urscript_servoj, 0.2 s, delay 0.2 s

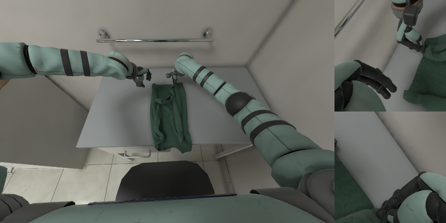R joints 66 22 -44 61 61 -81 56, 645 -81 221, -13 -2 -99, 98 17 -14, 0, tips 12 44 101, 18 38 104, 4 44 108. L joints 97 54 -98 103 65 -44 74, 562 81 314, 8 -5 -100, -86 50 -9, 36, tips 13 -15 104, 18 -64 105, 4 -64 105. Torso joints 233. Base. Head -3 52. Camera 139 -4 732, 50 -3 -86, -5 -100 1
servoj([1.1468, 0.3847, -0.7659, 1.0606, 1.0694, -1.4130, 0.9693]) # right
rq_move(255) # right
set_thumb([0.012, 0.044, 0.101]) # right
set_index([0.018, 0.038, 0.104]) # right
set_middle([0.004, 0.044, 0.108]) # right
servoj([1.6950, 0.9511, -1.7061, 1.8009, 1.1378, -0.7623, 1.2960]) # left
rq_move(141) # left
set_thumb([0.013, -0.015, 0.104]) # left
set_index([0.018, -0.064, 0.105]) # left
set_middle([0.004, -0.064, 0.105]) # left
set_torso([0.233])
set_base([0.000, 0.000, 0.0000])
set_head([-0.0519, 0.9002])

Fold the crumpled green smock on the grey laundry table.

servoj([1.1468, 0.3846, -0.7658, 1.0609, 1.0690, -1.4134, 0.9705]) # right
rq_move(162) # right
set_thumb([0.013, 0.015, 0.105]) # right
set_index([0.018, 0.057, 0.105]) # right
set_middle([0.003, 0.061, 0.105]) # right
rq_move(142) # left
set_middle([0.004, -0.063, 0.105]) # left
set_base([0.000, 0.000, -0.0003])
